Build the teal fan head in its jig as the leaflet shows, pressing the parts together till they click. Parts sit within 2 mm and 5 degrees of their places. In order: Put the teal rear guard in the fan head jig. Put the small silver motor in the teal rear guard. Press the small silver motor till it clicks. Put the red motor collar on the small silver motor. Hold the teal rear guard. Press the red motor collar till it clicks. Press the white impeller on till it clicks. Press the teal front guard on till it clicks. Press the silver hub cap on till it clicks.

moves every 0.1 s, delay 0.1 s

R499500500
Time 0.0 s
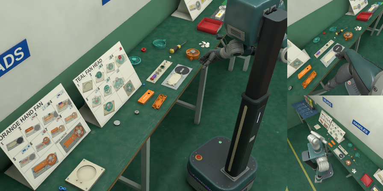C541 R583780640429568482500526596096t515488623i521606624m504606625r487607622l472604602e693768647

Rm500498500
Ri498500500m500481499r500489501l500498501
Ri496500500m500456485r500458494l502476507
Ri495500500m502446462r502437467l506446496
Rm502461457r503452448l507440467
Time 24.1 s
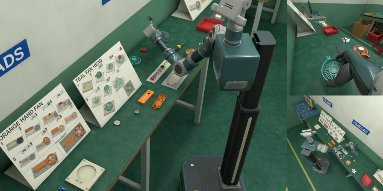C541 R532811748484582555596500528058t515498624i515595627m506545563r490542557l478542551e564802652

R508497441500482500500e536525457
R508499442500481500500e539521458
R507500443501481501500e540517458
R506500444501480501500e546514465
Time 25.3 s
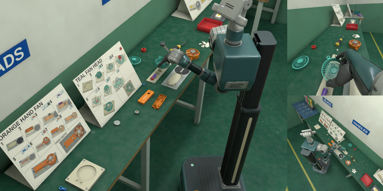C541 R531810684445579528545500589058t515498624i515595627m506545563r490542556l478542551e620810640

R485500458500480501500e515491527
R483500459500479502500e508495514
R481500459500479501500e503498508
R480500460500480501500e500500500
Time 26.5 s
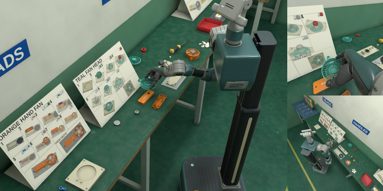C541 R508810636440577479466500594058t515498624i515595627m506545563r490542556l478542551e616809649

R480500461500480500500
R479499461500480499500
R479499460500480499500
R478499460500480499500e468499505
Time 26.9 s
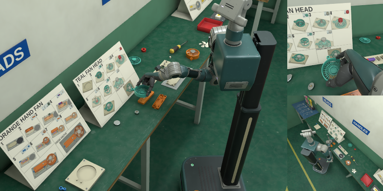C541 R498810618451578462439500579058t515498624i515595627m506545563r490542556l478542551e603810652

R478499459500479499500e467498505
R478498459501480500500e465497502
R478499458501480500500
R478499457501480499500
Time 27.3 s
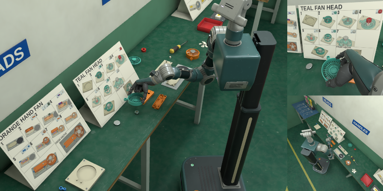C541 R489810601464580451419500559058t515498624i515595627m506545563r490542556l478542551e589809652

R477499456500480499500
R476499455501480500500
R476499454501480500500
R475498453501480500500
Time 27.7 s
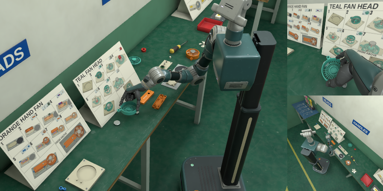C541 R481810585478581445407500538058t515498624i515595627m506545563r490542556l478542551e577808649

R474498450500480500500e456485484
R473499449501480500500e453480485
R473499447501481500500e450474486
R473498447500481500500e450469485
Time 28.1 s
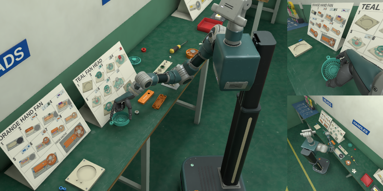C541 R469810562496582443400500507058t515498624i515595627m506545563r490542556l478542551e554799641

R473498447500482500500e455469476
R473499449500484501500e462471465
R476499451500486501500
R479499457500488501500
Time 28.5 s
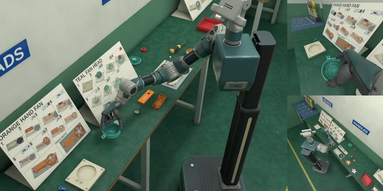C541 R460810544509582443401500486058t515498624i515596627m506545563r490542556l478542551e541790633

R485499467500491500500
R490499478500495500500e486481480
R495499489e491488491
R498499496
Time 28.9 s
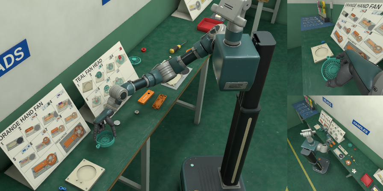C541 R454810532515582445403501474058t515498624i515595627m506545563r490542556l478542551e533780621

hold
hold
hold
B503506500
B509517500
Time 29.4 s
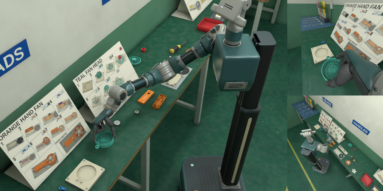C541 R453810532515582445403500475058t515498624i515595627m506545563r490542556l478542551e531779620

R501500498500499500500 B516532501
B523544501
B527552502
B528555501
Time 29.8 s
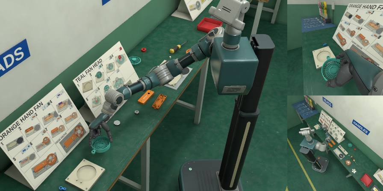C541 R447810518515582445404500474058t515498624i515595627m506545563r490542556l478542551e523779603

B526552501
B522544500
B517532501
B509518501
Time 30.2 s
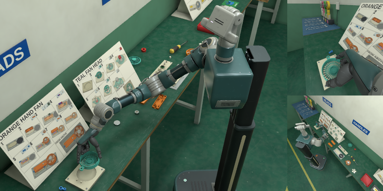C541 R437810496516582445404500473058t515498624i515595627m506545563r490542556l478542551e514779584

hold
hold
hold
hold
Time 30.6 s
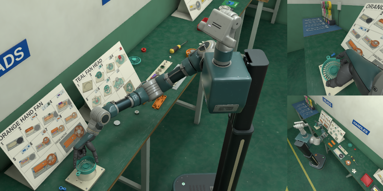C541 R436810494515582445404500473058t515498624i515595627m506545563r490542556l478542551e514779583

hold
hold
hold
hold
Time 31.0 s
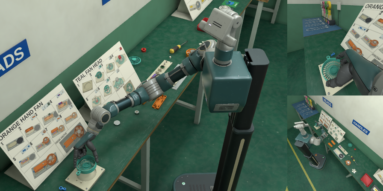C541 R436810494516582445404500473058t515498624i515595627m506545563r490542556l478542551e514779583

hold
hold
R501505500
R501510501
R501516503
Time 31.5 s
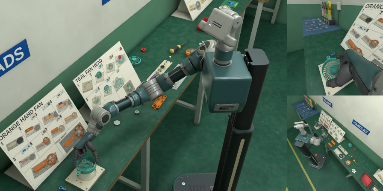C541 R436812494516582445404500473058t515498624i515595627m506545563r490542556l478542551e514780583

R501518503
R501516503
R501511501500501501500
R501505501
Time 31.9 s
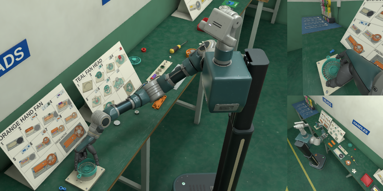C541 R436818495515582445404500474058t515498624i515595627m506545563r490542556l478542551e516782583

hold
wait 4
R501500499
R499500498
R498501497e494492497
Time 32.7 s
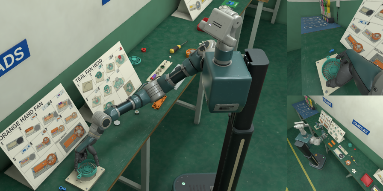C541 R436819496515582445403500474058t515498624i515595627m506545563r490542556l478542551e516782582

R497501496500499500500e493490497
R497502497e493491497
R499503497e495494498
R500504499e497495500
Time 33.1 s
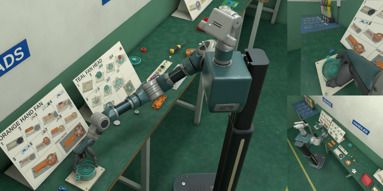C541 R434820494515582445404500473058t515498624i515595627m506545563r490542556l478542551e514779582

R501505500e498496500
R501506500e498496500
R502506500e498497500
R501506500e498497500
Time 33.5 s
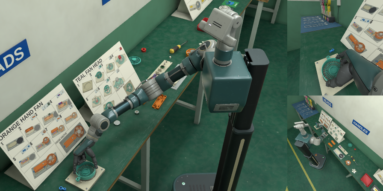C541 R434822494515582445404500473058t515498624i515595627m506545563r490542556l478542551e513778582

R501505500e498497499
R501505500e498497499
R501506500e499498498
R501508500e500499497
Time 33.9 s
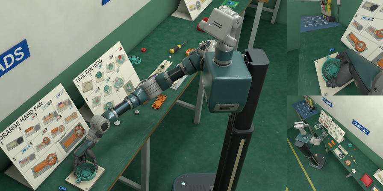C541 R434824494515582445404500473058t515497624i516595627m506545563r490542556l478542551e512777583

R501506499
R501507501t500533500i501472501r500501500
R501509501
R501500499
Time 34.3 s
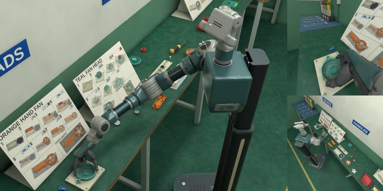C541 R434826494515582444404499473058t516497624i516595627m506545563r490543556l478542551e512777582

hold
R501500499
hold
hold
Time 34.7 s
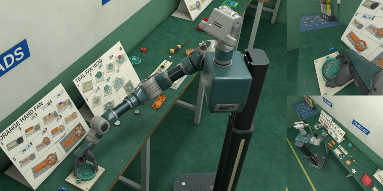C541 R434825494515582445404500473058t516496624i516595627m506545563r490543556l478542551e512777582

hold
Rt499525501i500480502
R501502500t500508501i500493501
Rt500499500i500501500
Rt500499500
Rt500499500i500501500
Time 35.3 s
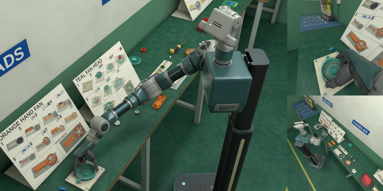C541 R434826494515582445404500473062t516494624i516597626m506545563r490543556l478542551e512777582

Rt500499501i500501500
Rt500495500i500504499m500500502r500499501l500499501
Rt499495499i499507498m500499506r500500503l501497503
Ri499507498m500500506r500498506l501498505
